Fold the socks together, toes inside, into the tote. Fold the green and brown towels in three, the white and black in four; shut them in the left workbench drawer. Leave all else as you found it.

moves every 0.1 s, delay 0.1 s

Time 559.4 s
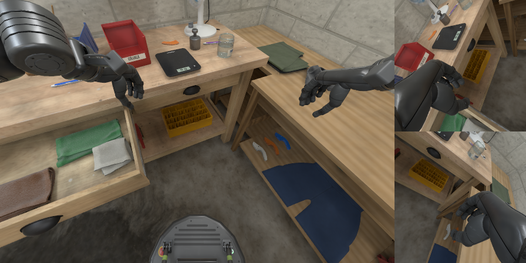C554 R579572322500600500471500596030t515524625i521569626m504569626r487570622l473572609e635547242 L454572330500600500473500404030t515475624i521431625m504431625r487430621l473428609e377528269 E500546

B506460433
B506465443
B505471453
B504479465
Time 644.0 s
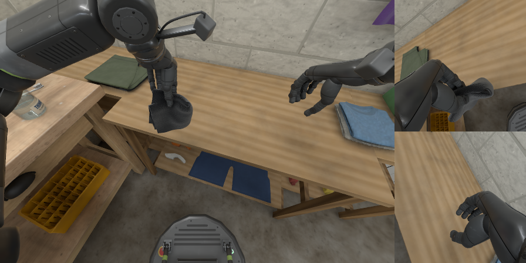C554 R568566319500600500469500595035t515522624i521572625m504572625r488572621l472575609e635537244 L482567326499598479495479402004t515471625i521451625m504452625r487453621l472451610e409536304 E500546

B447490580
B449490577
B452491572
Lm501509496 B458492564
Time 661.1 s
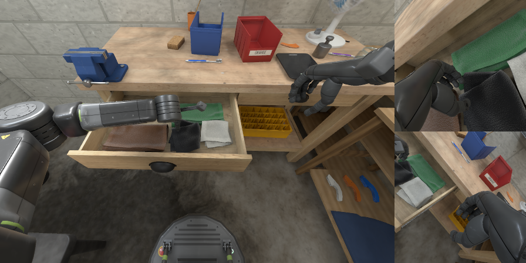C554 R568566319499600500469500595035t515522624i521572625m504572625r488572621l472575609e634537246 L478622348500600500519500402034t515478624i521429625m504429625r488429621l472427609e407564299 E500546

L499507499t500499500i500501500
L499507500t501494499i500503500
L499507500t501485497i500508499m500505499
L499505500t500502500i500500501m499500500
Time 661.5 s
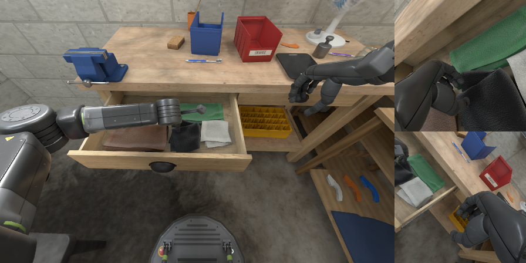C554 R568566319499600500469500595035t515522624i521572625m504572625r488572621l472575609e634537246 L478625348500600500519500402029t515474624i521430625m504430625r488429621l472427609e408566299 E500546

L499504500t499506501m500499500
Li500496501
hold
hold
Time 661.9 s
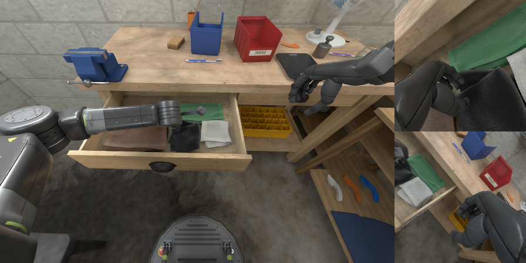C554 R568566319499600500469500595035t515522624i521572625m504572625r488572621l472575609e634537246 L478627349500600500519500402032t515476624i521430626m504430625r488429621l472427609e408567299 E500546

L499499499498499500500t500498500i500504499m500502500r500503500l500503500
L500499499496499499500t500495500i500506499m500504500r500505500l500505500
L500499499495500499500i500505500l500505500
L500500499494500499500t500496500i500504500m500504500r500505500l501505500
L499500500494500499500t500497500i500503500m500504500r500505500l501505500
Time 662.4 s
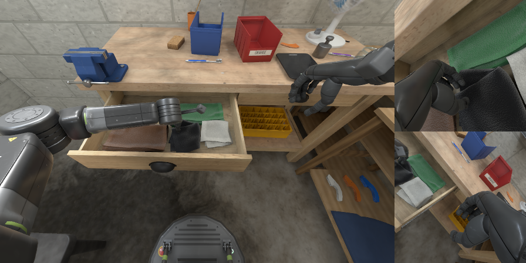C554 R568566319499600500469500595035t515522624i521572625m504572625r488572621l472575609e634537246 L479627348501600496520496402024t515473624i521435625m504433625r488433621l472431609e408567299 E500546

L499500500494500498500t500497500i500505500m500504500r500505500l500505500
L499500499495500498500t500497500m500504500r500505500l500505500
L499500499494500499500t500497500i500504500m500504500r500505500l500505500
L499500499494500499500t500496500i500505500m500504500r500505500l500505500
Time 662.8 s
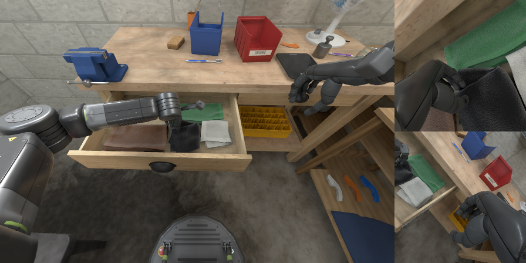C554 R568566319499600500469500595035t515522624i521572625m504572625r488572621l472575609e634537246 L478627348503599488519488403016t515470624i521439625m504437625r488439622l472437609e409567299 E500546

L500500500494500499500t500496500m500504500r500505500l500505500
L499500500495500499500t500496500i500505500m500504500r500505500l500505500e502496501
L499500499495500499500t500496500i500505500m500504500r500505500l500505500
L499500500494500499500t500496500i500505500m500505500r500505500l500505500
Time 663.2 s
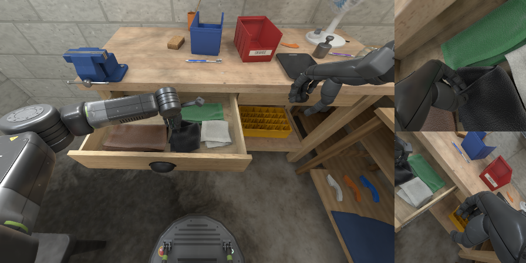C554 R568566319499600500469500595035t515522624i521572625m504572625r488572621l472575609e634537246 L479628348504598480519480404007t515465624i521444625m504442625r488445622l472443609e410567300 E500546

L499501499494500498500t500495500i500506499m500505500r500505500l500505500
L499500500494500498500t500494500i500507499m500505500r500505500l500505500
L499500499495500499500t500493499m500505500
Lt500497499i500504499m500506500
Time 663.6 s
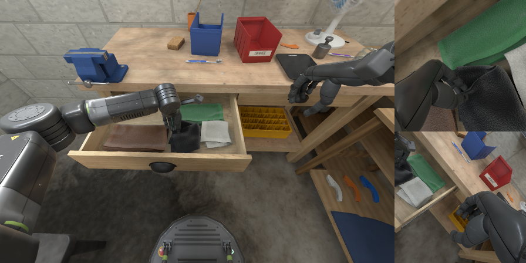C554 R568567319499600500469500595035t515522624i521572625m504572625r488572621l472575609e634537246 L479629348506596473519472406002t515464625i521447626m504447626r487451622l472450609e410567300 E500546

L500499499499500500500t500493498i499504499m500501499
Lt501482495i499509497m500503498
Lt503471489i498514494m500505496
Lt504465485i498518492m501508496
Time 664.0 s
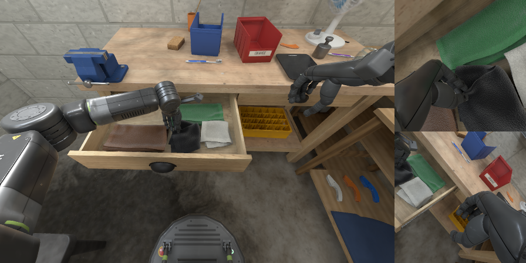C554 R568566319499600500469500595035t515522624i521572625m504572625r488572621l472575609e634537246 L479629348506595470519470407001t515465626i521448626m504449626r487453622l472451609e411567300 E500546

Li497519492
Lm501508496
hold
Lt504466485m500509496
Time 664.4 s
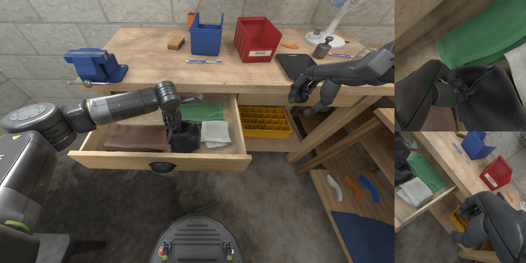C554 R568566319499600500469500595035t515522624i521572625m504572625r488572621l472575609e634537246 L479629348506595470519470407000t514462625i523448626m505449625r487453622l472451609e411567300 E500546

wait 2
L499498500499500500500
L499496500498501499500
L499493501497502499500
L499492501497502499500
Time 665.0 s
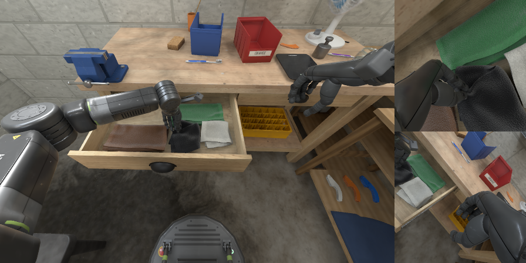C554 R568566319499600500469500595035t515522624i521572625m504572625r488572621l472575609e634537246 L479628348506595469518468407000t514461625i524449626m505449626r487453622l472451609e411566301 E500546

L499492502496502499500
L500493503496502499500
L500493503496502499500
L500493503496502499500
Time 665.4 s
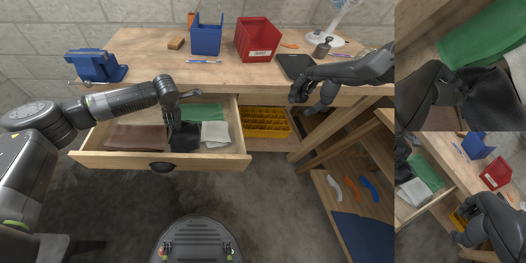C554 R568566319499600500469500595035t515522624i521572625m504572625r488572621l472575609e634537246 L479626349506593464515463408000t514461625i524449626m505449626r487453622l472451609e412565301 E500546

L500494503496503499500
L500495503496505499500
L501496504497506500500
L501496504497507500500
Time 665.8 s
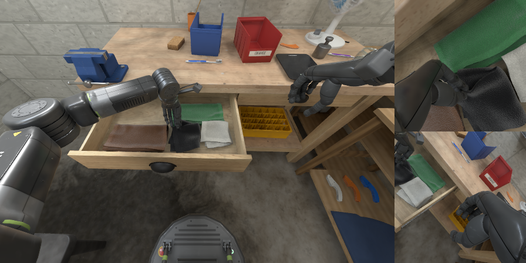C554 R568566319499600500469500595035t515522624i521572625m504572625r488572621l472575609e634537246 L479624350505591459511458410000t514461625i524450626m505449626r487453622l472451609e414564302 E500546

L502496505496507500500
L502496505496507499500
L503496506496507499500
L502496506497507500500
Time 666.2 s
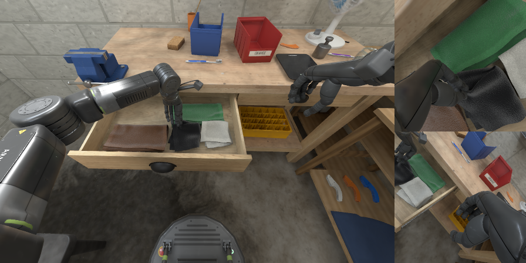C554 R568566319499600500469500595035t515522624i521572625m504572625r488572621l472575609e634537246 L480623352501589454503454411000t514461625i524450626m505449626r487453622l472451609e417564303 E500546

L502497506497506500500
L501498504498504500500
L500499502499502500500
hold
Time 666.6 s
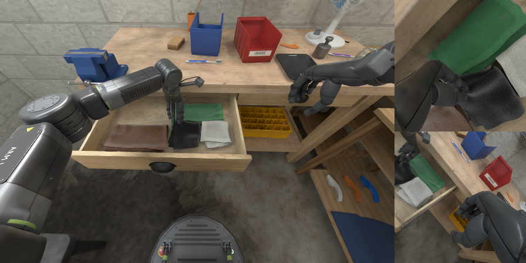C554 R568566319499600500469500595035t515522624i521572625m504572625r488572621l472575609e633537246 L481622354498587450496450414000t514461625i524450626m505449626r487453622l472451609e421563305 E500546

hold
hold
L499499500501501500500
L500499501501503500500
L501499503501504500500
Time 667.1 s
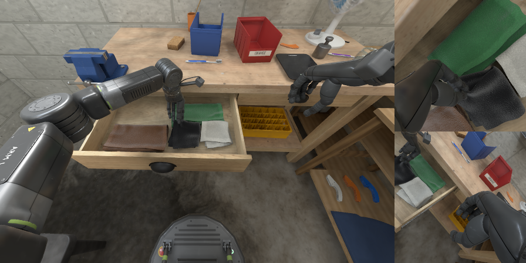C554 R568566319499600500469500595035t515522624i521572625m504572625r488572621l472575609e634537246 L481622355497587450495450413000t514461625i524450626m505449626r487453622l472451609e421563305 E500546

L502499504501505500500
L502500505501505500500
L503500505501506499500
L503500505501506499500
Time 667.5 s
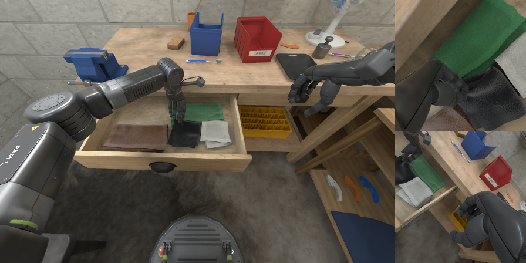C554 R568566319499600500469500595035t515522624i521572625m504572625r488572621l472575609e633537246 L482622356494587451489451413000t514461625i524450626m505449626r487453622l472451609e423563305 E500546

L503499505501506500500
L502499505502506500500
L502499505502506500500
L501500503
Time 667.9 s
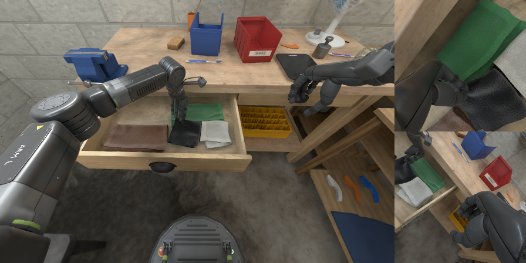C554 R568566319499600500469500595035t515522624i521572625m504572625r488572621l472575609e633537246 L483622359490588453482452414000t514461625i524450626m505449626r487453622l472451609e425563306 E500546

L501499502501503500500
L500499501
hold
hold
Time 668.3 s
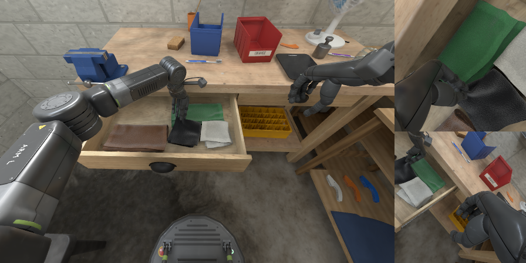C554 R568566319499600500469500595035t515522624i521572625m504572625r488572621l472575609e633537246 L483622360488588455479453414000t514461625i524450626m505449626r487453622l472451609e426563306 E500546

hold
L499499498502500499500t504471487i496514494m500507496r500498500l500498500
L499499498504500498500t503487494i497502498m499497498r500492500l499490501
L499499498506500498500t502507498i497486500m499486499r499482501l499483501e488498498
L499499498507501498500t501515499i497480500r500480500l500482500
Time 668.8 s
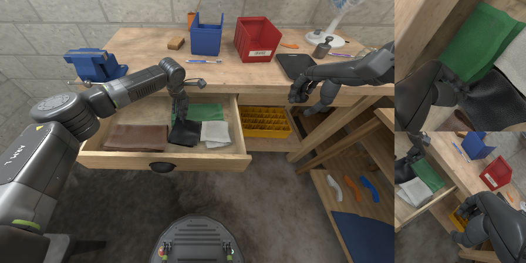C554 R568566319499600500469500595035t515522624i521572625m504572625r488572621l472575609e633537246 L483623360490590458478456413000t513460625i524449626m504446625r487448622l471446610e425564306 E500546

L499499498507500498500t502518500i498481500m500484500r500486500l501489499
L499499498506500498500t500513501i499489500m500491501r501493499l501493499
L499499498506500498500t500504501i499497500m500495501l501495500
L499499498506500498500
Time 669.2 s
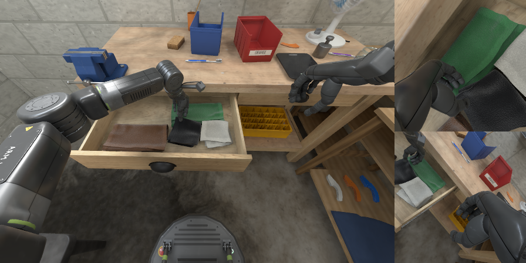C554 R568566319499600500469500595035t515522624i521572625m504572625r488572621l472575609e634537245 L484622360492594466477465409032t515477624i521429626m504430625r488431622l472431609e420563304 E500546

L499498498507500498500t500498500m500501500r500499500
L499498499507500498500i500501500
L499498499507500499500
L499498499506500499500
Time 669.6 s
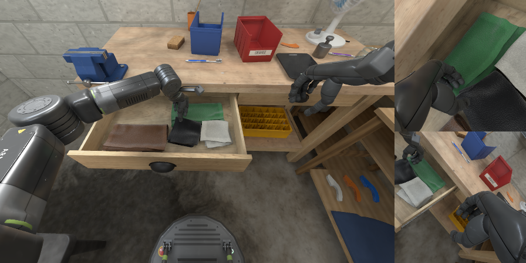C554 R568566319499600500469500595035t515522624i521572625m504572625r488572621l472575609e634537245 L484622360494596474476474406030t515476625i521430625m504430625r488430621l473428610e416564303 E500546

L499497498506500498500
L499497498506500498500
L499497499
hold
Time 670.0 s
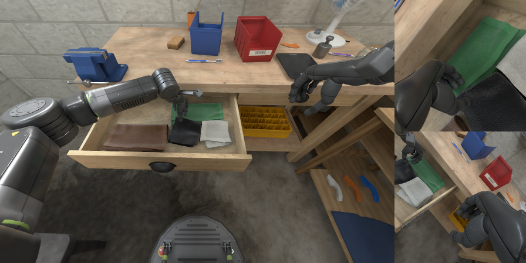C554 R568566319499600500469500595035t515522624i521572625m504572625r488572621l472575609e634537245 L484622360496598482476482405030t515475624i521431625m504431625r488430621l473428610e413564302 E500546

hold
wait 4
L500496499503500499500
L500493499506499499500
L499490499508499498500
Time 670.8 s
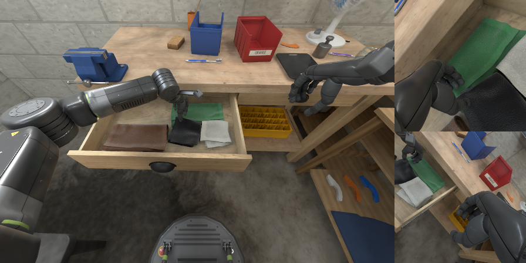C554 R568566319499600500469500595035t515522624i521572625m504572625r488572621l472575609e634537245 L484621360496599483476483404030t515475624i521431625m504431625r488430621l473428610e412564301 E500546

L498488499509498498500
L499487498508497498500
L499488498506496499500
L500488497504496499500
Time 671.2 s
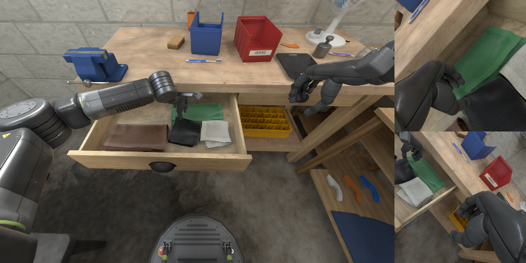C554 R568566319499600500469500595035t515522624i521572625m504572625r488572621l472575609e634537246 L484617360499600494478494403030t515475624i521431625m504431625r488430621l473428610e409564300 E500546

L500488497504496499500e498493500
L500489496503497499500
L500492497503498500500
L500496497501499500500
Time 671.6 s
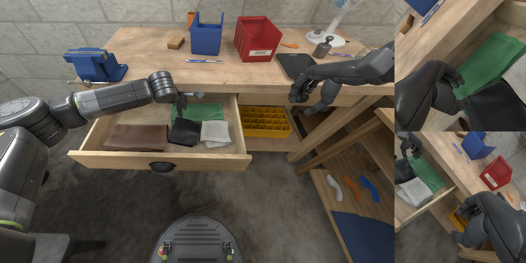C554 R568566319499600500469500595035t515522624i521572625m504572625r488572621l472575609e634537246 L484613360500600500483500401030t515475624i521431625m504431625r488430621l473428610e408562300 E500546

hold
hold
hold
Lt504498500i500496500m500499500
Lt528487498i501477500m500488503r499495501
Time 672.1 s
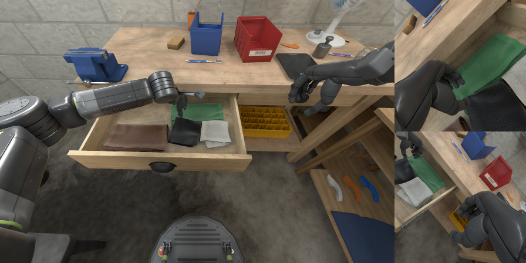C554 R568566319499600500469500595035t515522624i521572625m504572625r488572621l472575609e634537246 L484613359500600500484500401030t515475624i521431625m504431625r488430621l473428610e408562300 E500546

Lt547466485i503454493m500458502r498477502l496490499
Lt548448469i505436476m500439493r496447493l492476495
Lt523439457i505451474m500432475r496435478l489459483
Lt497450462i503475482r497454479l492463481
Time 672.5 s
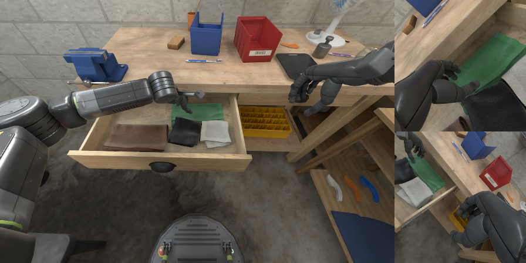C554 R568566319499600500469500595035t515522624i521572625m504572625r488572621l472575609e634537246 L484613359500600500484500401043t561447613i524386620m504392629r486406624l469418609e408562300 E500546

Lt485470477i501493493r499479485l495474482
Lt488488492i500506505m501497497
Lt498503505i498540519m501519511r501509507l499498497
Lt499517516i495584503m501576512r503550519l502522514
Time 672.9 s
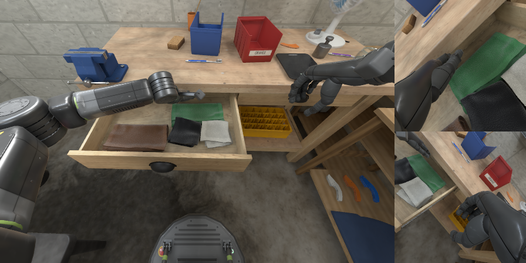C554 R568566319499600500469500595035t515522624i521572625m504572625r488572621l472575609e634537246 L484613359500600500484500401025t559398575i526362602m504354610r483360602l461380588e408562300 E500546

Lt490528523i494588463m501604475r506593496l511566511
Lt479531520i497556445m501581442r506589455l517581478
Lt480520511i499516458r504553442l513558455
Lt485510505l508521456
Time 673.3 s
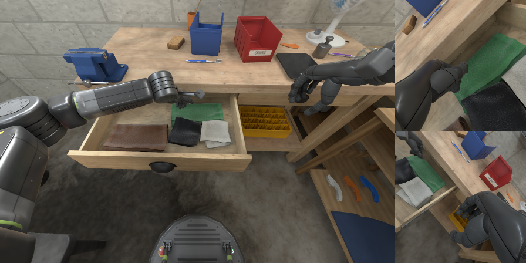C554 R568566319499600500469500595035t515522624i521572625m504572625r488572621l472575609e634537246 L484613359500600500484500401000t549422597i521458580m505457593r489450602l470442599e408562300 E500546

Lt495504501i500500495m500499493l503500480
Lt498503501i500500498m500500497r500499494l501499493
L496494497501500500500r500499495
L492486493503500500500t499502500l501500499
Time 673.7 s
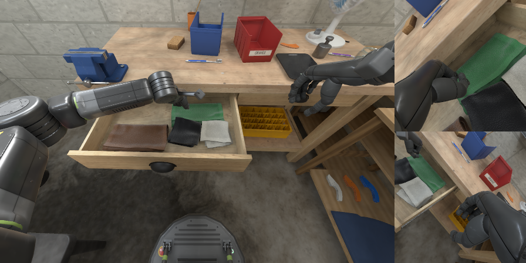C554 R568566319499600500469500595035t515522624i521572625m504572625r488572621l472575609e634537246 L484613359500600500484500401000t535432601i521458564m505459565r490463562l478463555e408562300 E500546

L486476488506501499500
L480468482508502498500
L475467478510502498500
L473473477510502498500
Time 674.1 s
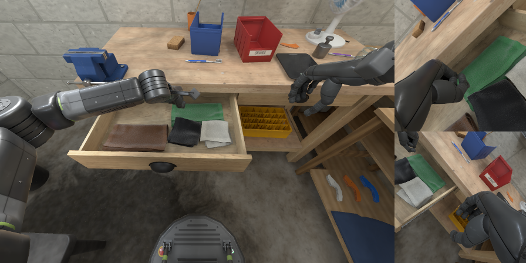C554 R568566319499600500469500595035t515522624i521572625m504572625r488572621l472575609e633537245 L480605356501600507483507402000t535435602i521458563m505460564r490462559l478463554e401559297 E500546

L471482477509503499500
L469489476506504499500e464495469
L466494475505504499500e463495464
L464496475504504499500
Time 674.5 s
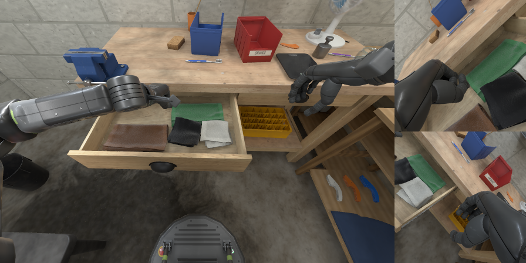C554 R568566319499600500469500595035t515522624i521572625m504572625r488572621l472575609e634537246 L469597348504598519480519404000t535435602i521458563m505460564r490462559l478463554e388557287 E500546

L461497475504505499500
L461496475504505498500
L459497474504505498500
L460497473504504499500
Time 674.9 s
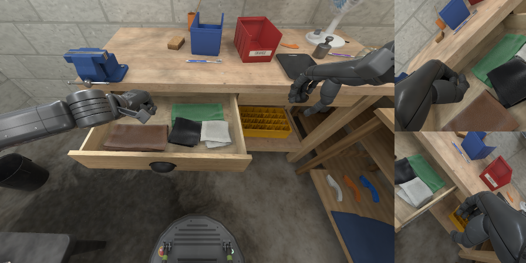C554 R568566319499600500469500595035t515522624i521572625m504572625r488572621l472575609e634537246 L455596339507597524474525407000t535435602i521458563m505460564r490462559l478463554e374556270 E500546

L460498473504504499500
L461498473504505499500
L462499472505505498500
L463499471505505498500
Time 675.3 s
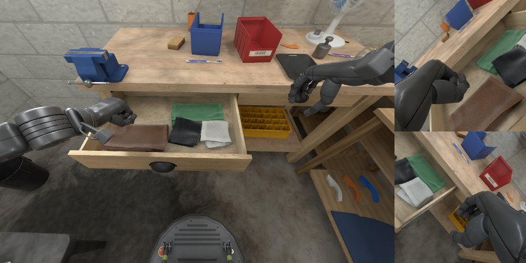C554 R568566319499600500469500595035t515522624i521572625m504572625r488572621l472575609e634537246 L440595329510595529469531410000t535435602i521458563m505460564r490462559l478463554e364553246 E500546

L463500470505504498500
L461501469505504498500
L463503470505504498500e508482438
L468503474504503498500e510479450
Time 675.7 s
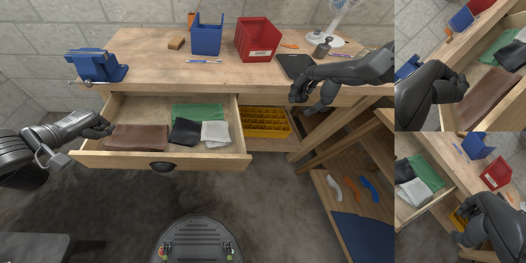C554 R568566320500600500469500595035t515522624i521572625m504572625r488572621l472575609e634537246 L426595318514593535465538414000t535435602i521458563m505460564r490462559l478463554e362547220 E500546

L474503478504503498500e511471466
L477503481503502498500e512456481
L482502484503502499500e512446497
L488502488503501499500e511448509
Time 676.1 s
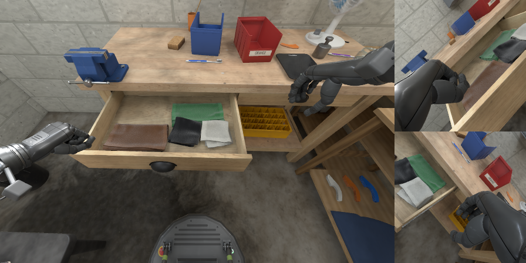C554 R568566319500600500469500595035t515522624i521572625m504572625r488572621l472575609e634537246 L415596309518590539463544418000t535435602i521458563m505460564r490462559l478463554e366536204 E500546

L492503488502502499500
L492503489502501499500
L491503488502502499500
L492506481503502498500
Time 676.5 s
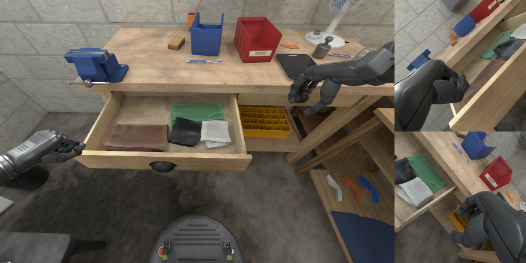C554 R568566320500600500469500595035t515522624i521572625m504572625r488572621l472575609e634537246 L410597304520588542462547420000t535435602i521458563m505460564r490462559l478463554e370519207 E500546

L494511473505502497500
L499521468507502497500
L505530469508501496500
L513536478508498496500
